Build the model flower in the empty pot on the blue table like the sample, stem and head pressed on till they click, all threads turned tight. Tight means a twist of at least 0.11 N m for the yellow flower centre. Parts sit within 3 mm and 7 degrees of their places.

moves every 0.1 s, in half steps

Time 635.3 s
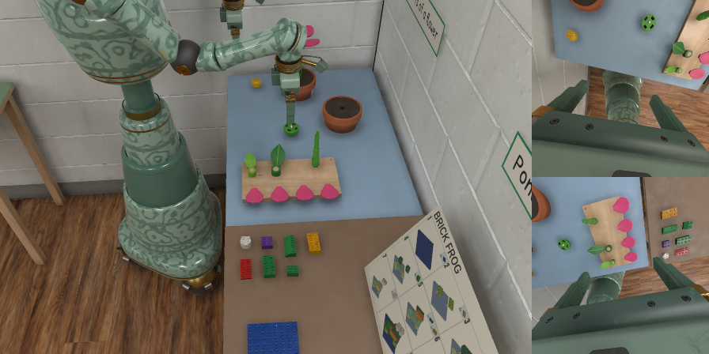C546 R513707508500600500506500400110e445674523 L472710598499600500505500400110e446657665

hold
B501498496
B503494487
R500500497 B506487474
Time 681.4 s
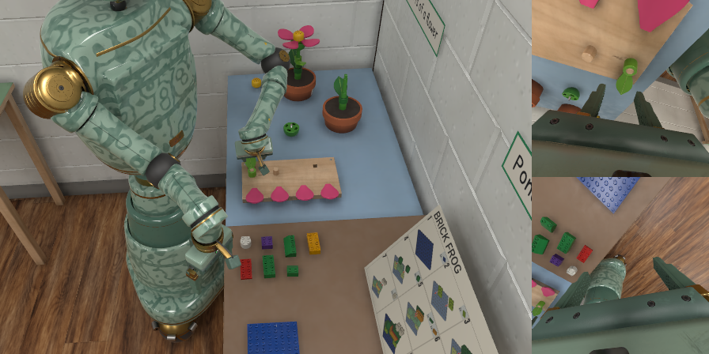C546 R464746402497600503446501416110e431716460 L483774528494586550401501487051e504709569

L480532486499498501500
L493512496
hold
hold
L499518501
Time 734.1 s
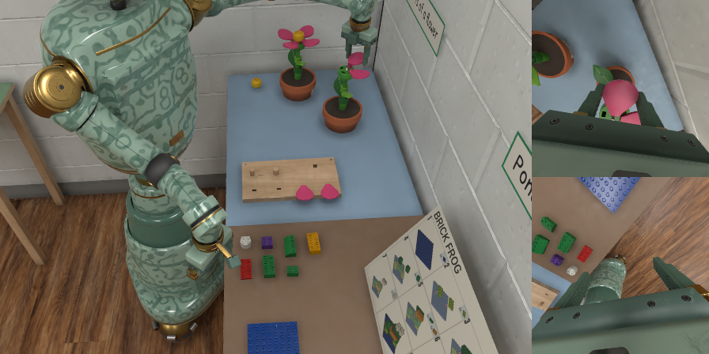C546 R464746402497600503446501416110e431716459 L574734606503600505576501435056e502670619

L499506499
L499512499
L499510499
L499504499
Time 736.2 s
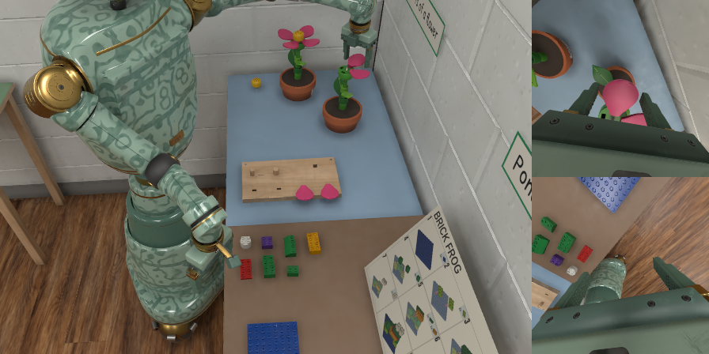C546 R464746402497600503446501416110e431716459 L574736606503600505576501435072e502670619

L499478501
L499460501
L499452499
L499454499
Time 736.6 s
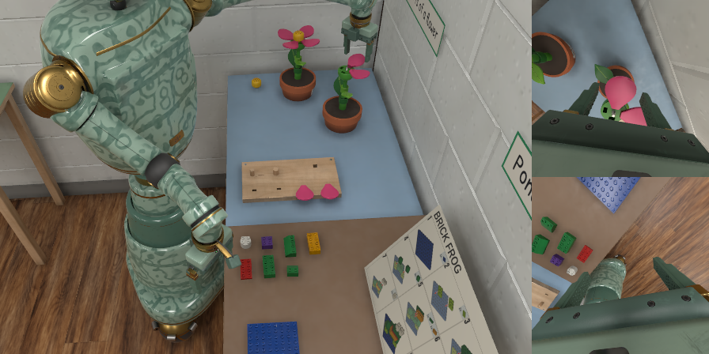C546 R464746402497600503446501416110e431716459 L574731606503600505576501435072e502668620

L499470501
hold
hold
hold
hold
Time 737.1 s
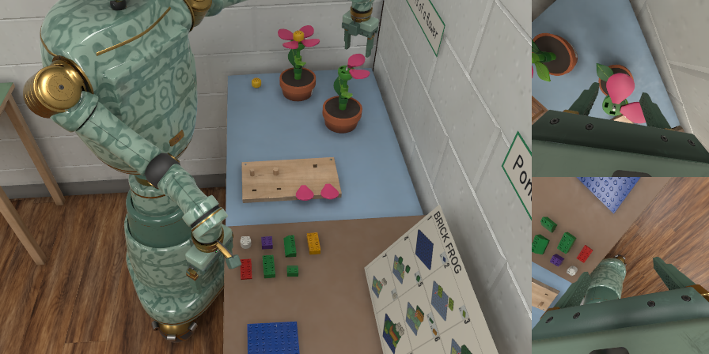C546 R464746402497600503446501416110e431716459 L574726606503600505576501435072e502667620

L488508486497502503464
L475516474494504503460
L471518469494504503460
L473518471493504504468
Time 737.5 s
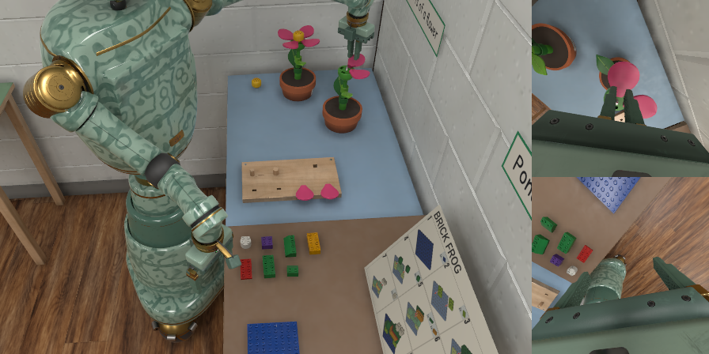C546 R464746402497600503446501416110e431716459 L569729601501600502574501433000e500667622

L483520481
L493522493
L500518500
L499512501
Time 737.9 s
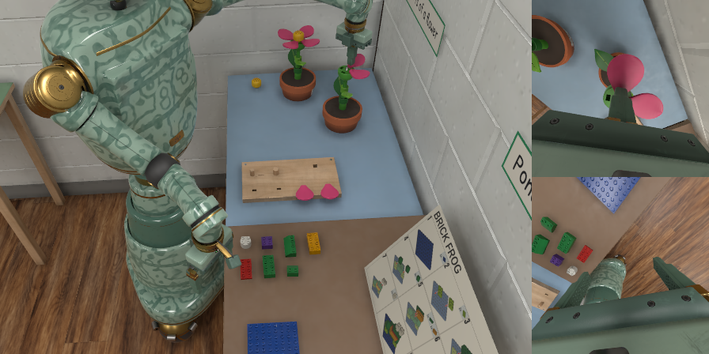C546 R464746402497600503446501416110e431716459 L568733599499600500574501432000e500668622

L499510501
L500506500
L500492500
L501476501500500500533
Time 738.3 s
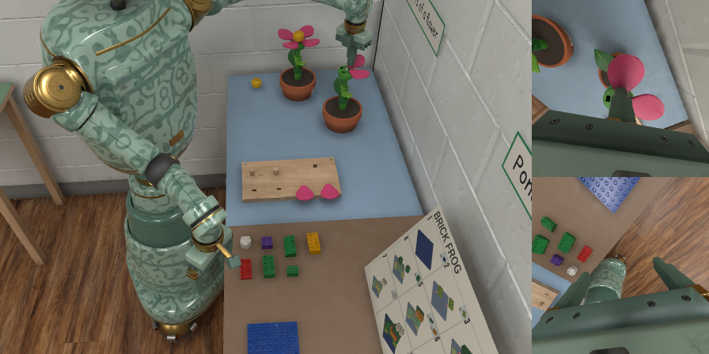C546 R464746402497600503446501416110e431716459 L568734599499600500574501432000e500668622

L509468511503498497500
L519470524506496497540
L526472531507496496539
L526476531506496497500
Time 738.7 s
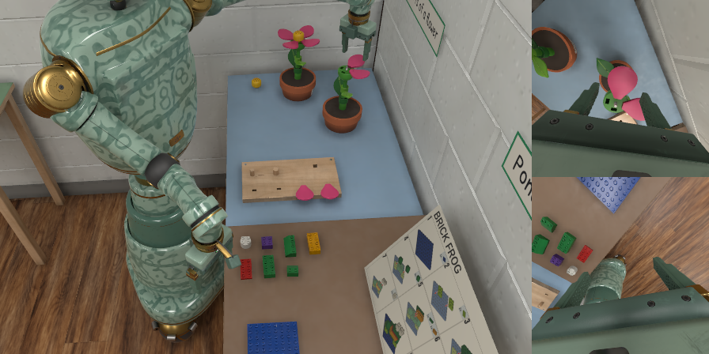C546 R464746402497600503446501416110e431716459 L572727604502600504575501434072e501667621

L517484519
L507494507501498499500
L500498500
L497500500501500499500
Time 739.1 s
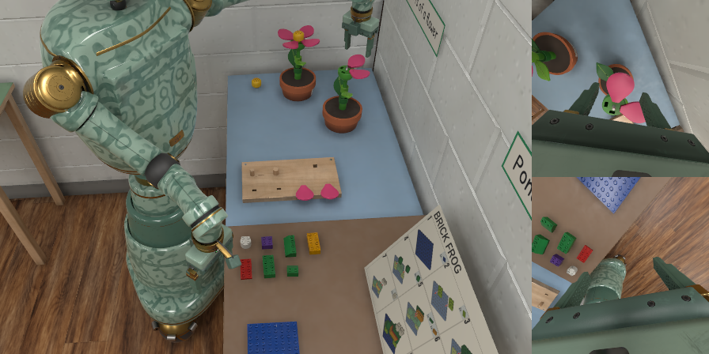C546 R464746402497600503446501416110e431716459 L574726606502600505576501435072e502668620

hold
hold
L488508486497502503464
L477518475494504503460
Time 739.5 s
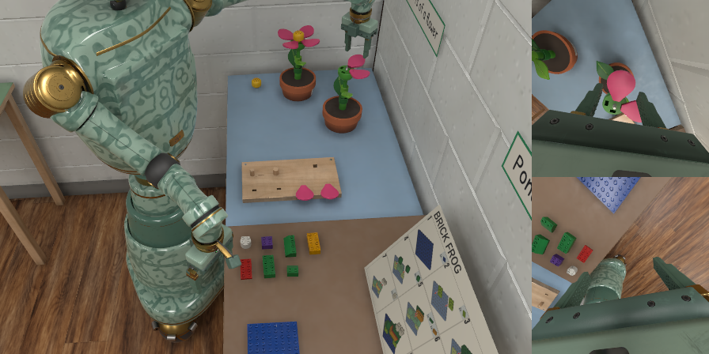C546 R464746402497600503446501416110e431716459 L572727604502600504575501434045e502667620

L470522471494506503460
L471522472493506504468
L483522483
L494522494
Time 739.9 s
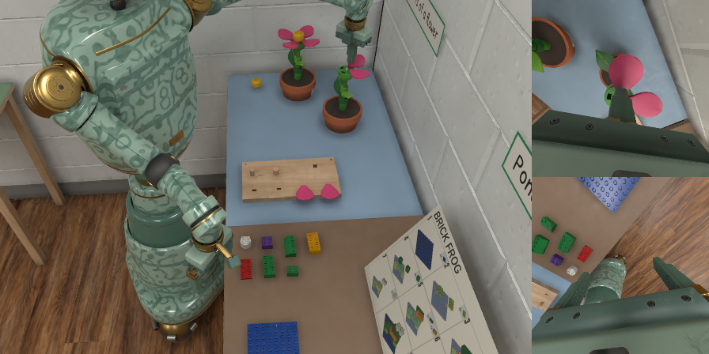C546 R464746402497600503446501416110e431716459 L568732600500600500573501432000e500667622

L499518499
L500510500
L500506500
hold
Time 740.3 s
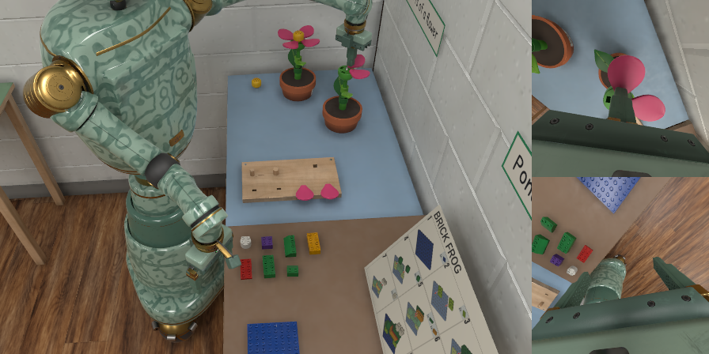C546 R464746402497600503446501416110e431716459 L568734600500600500573501432000e500668622

L500490500
L501476501500500500533
L509468511503498497500
L517470522506496497540
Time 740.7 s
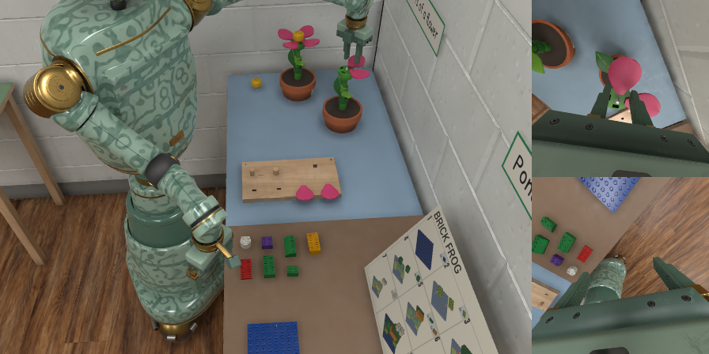C546 R464746402497600503446501416110e431716459 L568731600500600501574501432033e500667622

L526472531506494497539
L527476529506494497500
L519484518504496496500
hold
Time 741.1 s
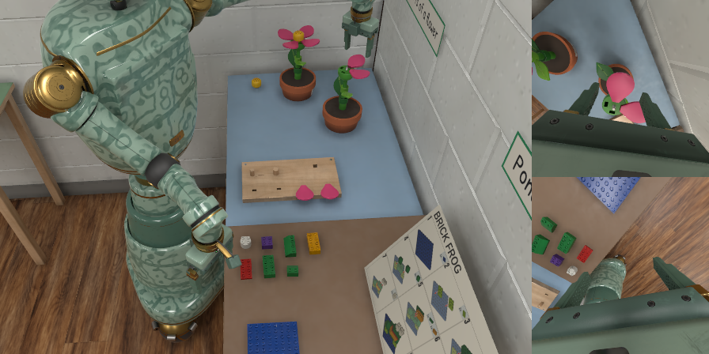C546 R464746402497600503446501416110e431716459 L574726606503600505576501435072e502668620

L499498501
hold
L497496497500504500500
L490480479500516500500
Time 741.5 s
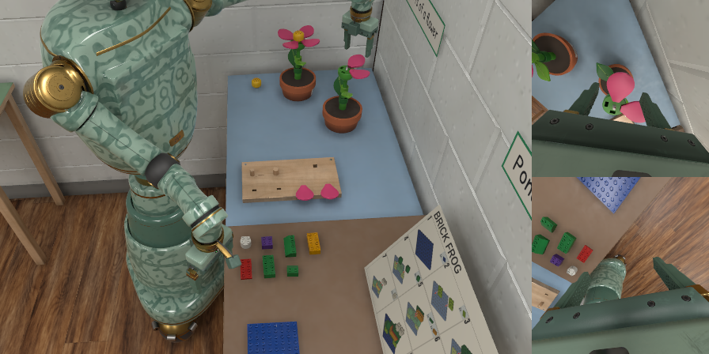C546 R464746402497600503446501416110e431716459 L573725605503600505575501433072e502667620

L479468455500530500500
L464478424500550500500
L453498399499568501500
L448520387500574503500
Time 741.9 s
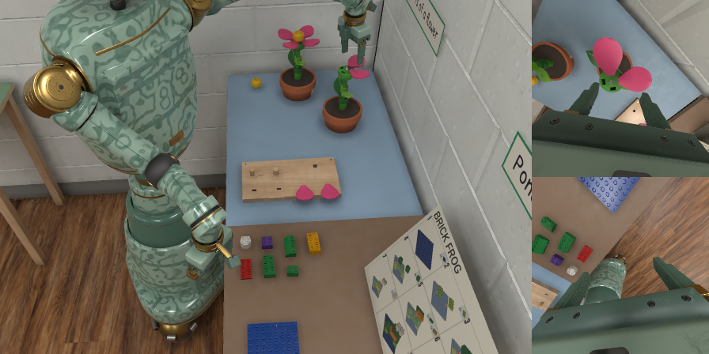C546 R464746402497600503446501416110e431716459 L565722588504600503543501410072e500666622

L448534387500572503500
L448544389500570503500
L448548392499568501500
L450552394499566501500
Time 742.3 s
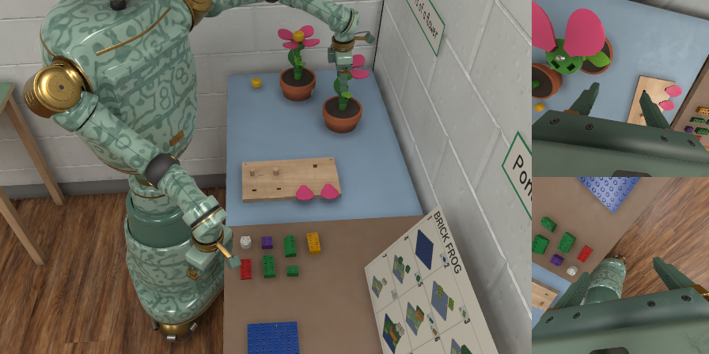C546 R464746402497600503446501416110e431716459 L555732565504600501494501400072e503671618

L451554395500564503500e523540458
L451558395500564503500
L453558396499564501500
L453562399500564500500
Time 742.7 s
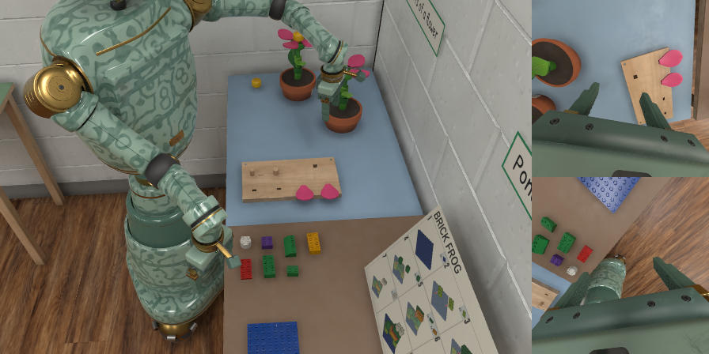C546 R464746402497600503446501416110e431716459 L545744544502600500449501414072e507681608

L453562402501562501500
L453564402501560501500
L453566402500562500500
L454568403500562500500
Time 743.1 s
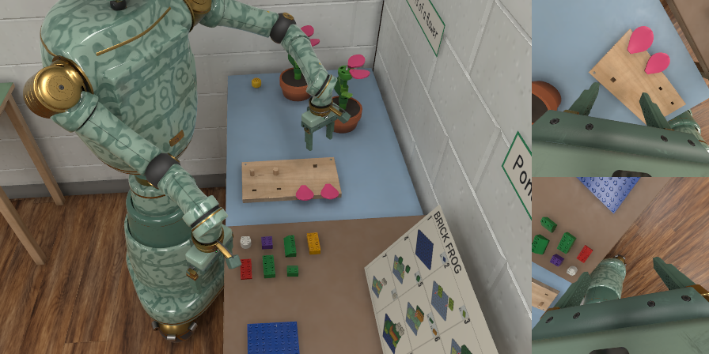C546 R464746402497600503446501416110e431716459 L535758523501600500416501445072e510693593

L456570405500562500500
L456572408501562499500
L457572412501558499500
L469570434500544500500
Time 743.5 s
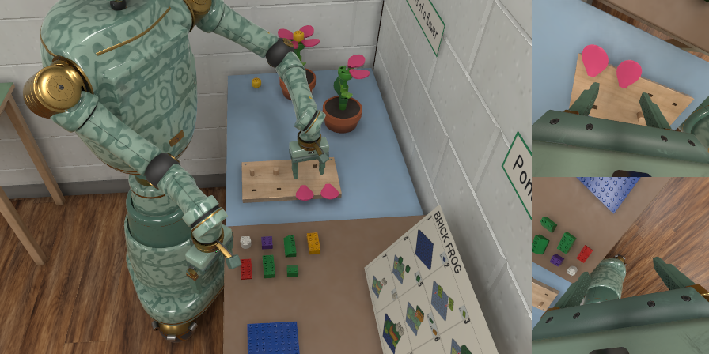C546 R464746402497600503446501416110e431716459 L526773504500600500401500485072e507704574

L481562459500530500500
L491538483500514500500
L498512496
hold
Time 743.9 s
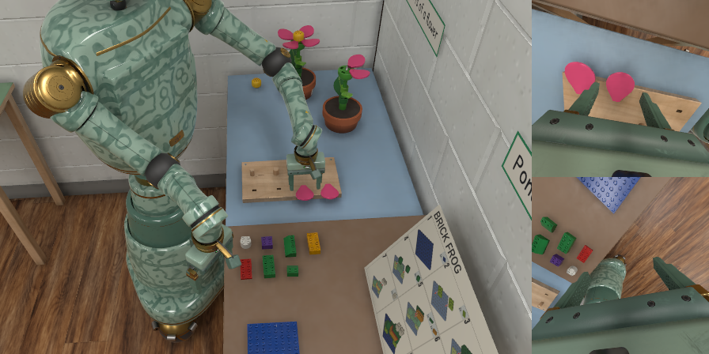C546 R464746402497600503446501416110e431716459 L524780500500600500400500495072e505708567

hold
hold
hold
L500516500
L499534499
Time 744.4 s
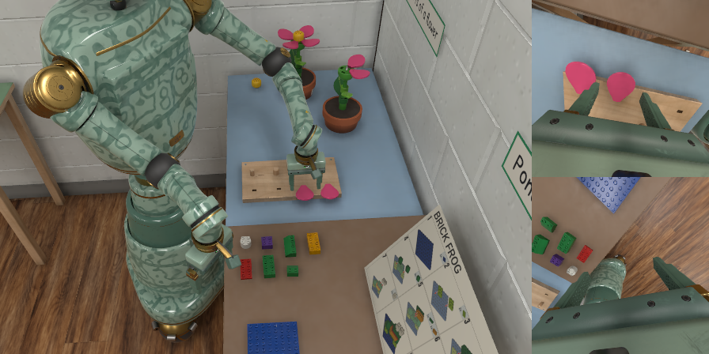C546 R464746402497600503446501416110e431716459 L524781500500600500400500495072e504709567

L496542499
L497540500
L500530500
L500516500
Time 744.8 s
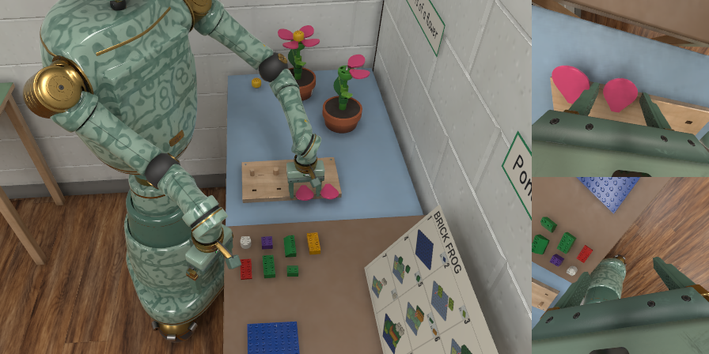C546 R464746402497600503446501416110e431716459 L524790500500600500400500495072e502711565

L500506500
hold
hold
L499502501500500497476
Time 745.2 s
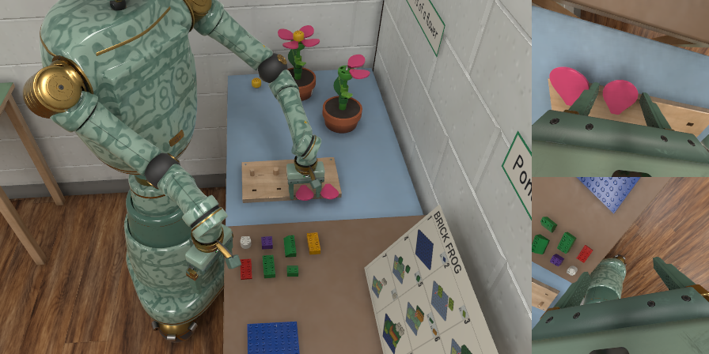C546 R464746402497600503446501416110e431716459 L524790500500600500400500495072e502711564

hold
hold
L501502501500500500500
hold
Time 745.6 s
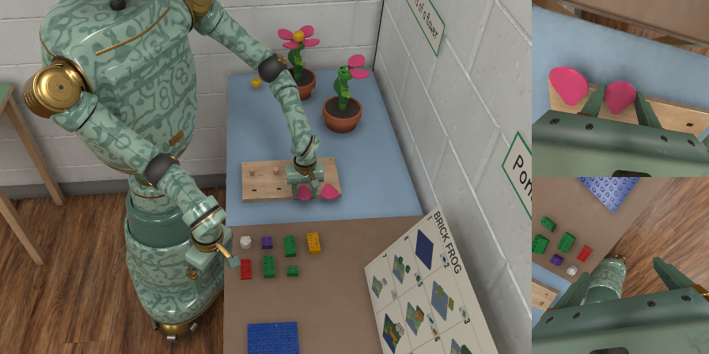C546 R464746402497600503446501416110e431716459 L523790500500600500400500494050e502712565

hold
L501494501
L501484501
L500474500
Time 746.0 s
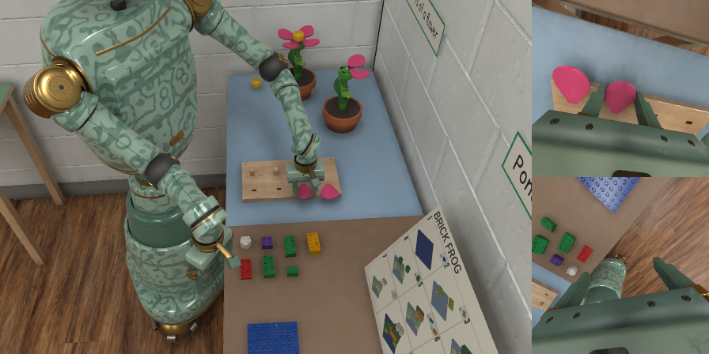C546 R464746402497600503446501416110e431716459 L524788500501600500400501495050e502711565

L499468501
L502450507500502500500
L506432517500504500500
L514420541500510500500
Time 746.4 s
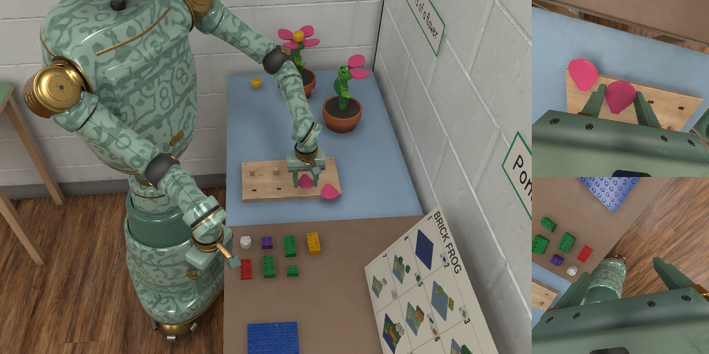C546 R464746402497600503446501416110e431716459 L525777503501600500400501497049e505708570

L521420565500518500500
L529422580501520501500
L530426587501522501500
L532430588501522501500
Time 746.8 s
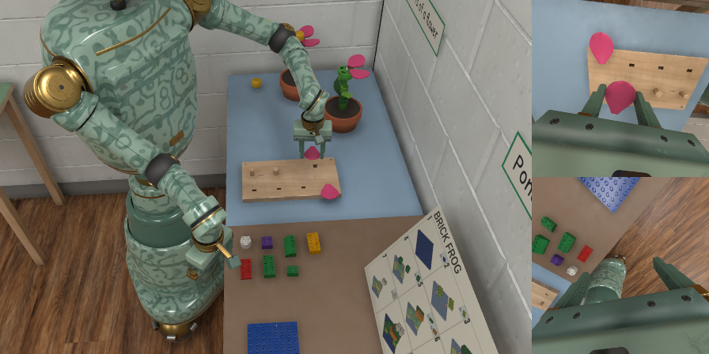C546 R464746402497600503446501416110e431716459 L531761519501600500401501512049e509698586

L532432591499522501500
L533434593499522501500
L532436594501524501500
L532438594501524501500
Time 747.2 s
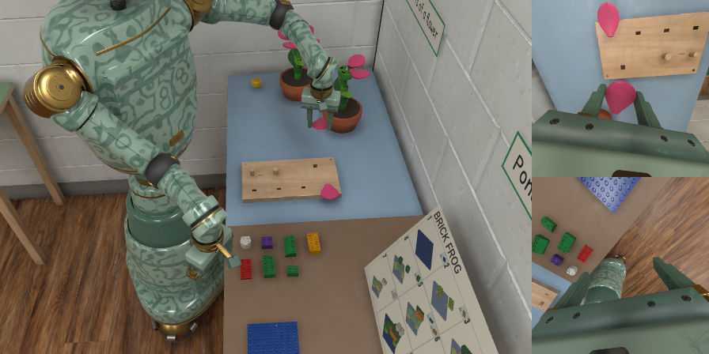C546 R464746402497600503446501416110e431716459 L538747538500600499404501528049e508687603

L535438594500522500500
L533442595500522500500
L533444595500524500500
L535446597500524500500
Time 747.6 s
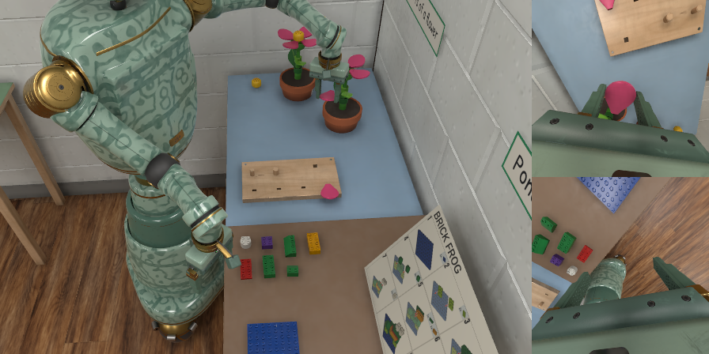C546 R464746402497600503446501416110e431716459 L544737556500600499409501542049e503675616

L536446598501524499500
L536452601501524499500
L533460598500524500500
L527486581501522501500
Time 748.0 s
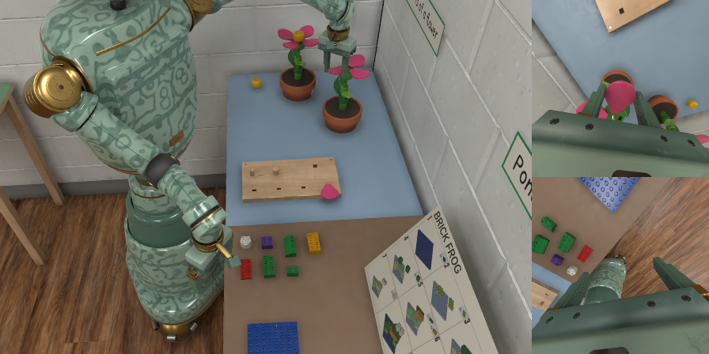C546 R464746402497600503446501416110e431716459 L552726579500600498419501559049e497665625

L521512559503516500500
L511516529501508499500
L503506511
hold
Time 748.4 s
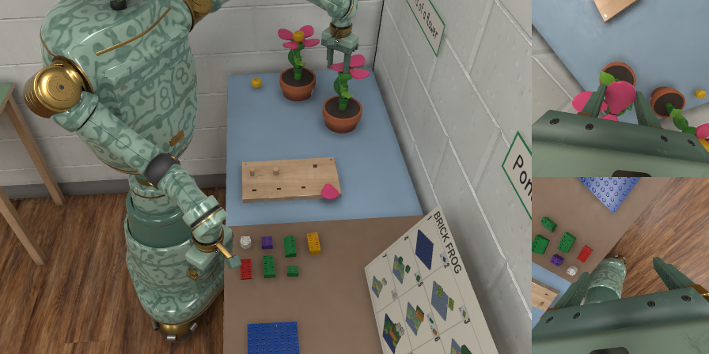C546 R464746402497600503446501416110e431716459 L554729584500600499422501563049e496663626

L497500500500500500500
L499500499
L500500500
L499502501503504500500
